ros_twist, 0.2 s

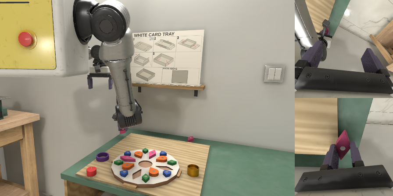R 537 -176 910, 0 0 -100, 8 100 0, 29. L 443 -76 1166, 0 0 -100, 0 100 0, 94. Base. Camera -552 -378 1290, 98 6 -18, 6 -100 1

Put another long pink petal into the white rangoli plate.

right_twist: {linear: {x: -0.208, y: -0.068, z: 0.057}, angular: {x: 0.00, y: 0.03, z: 0.03}}
right_gripper: {position: 0.000}
left_twist: {linear: {x: 0.000, y: 0.000, z: 0.000}, angular: {x: 0.00, y: 0.00, z: 0.00}}
left_gripper: {position: 0.094}
cmd_vel: {linear: {x: 0.000, y: 0.000}, angular: {z: 0.00}}
